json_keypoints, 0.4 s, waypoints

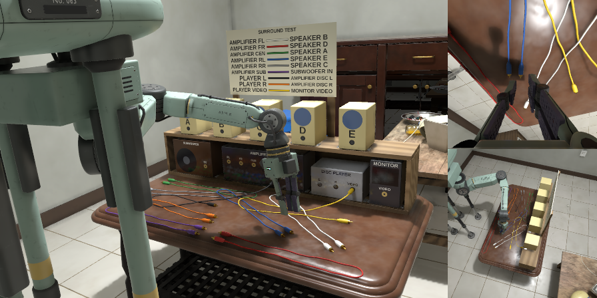R 613 -245 77, -11 -19 -98, 86 -51 0, 23. Base. Camera -380 -588 562, 85 45 -28, 45 -89 -8
{"arm": {"points": [626.5, -222.5, 194.2, 594.9, -234.2, 77.0, 631.5, -256.1, 77.1]}, "base": [0.0, 0.0, 0.000]}

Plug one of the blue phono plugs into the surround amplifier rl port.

{"arm": {"points": [630.4, -212.5, 137.3, 598.0, -222.0, 20.2, 633.2, -246.2, 20.2]}, "base": [0.2, -0.1, 0.000]}
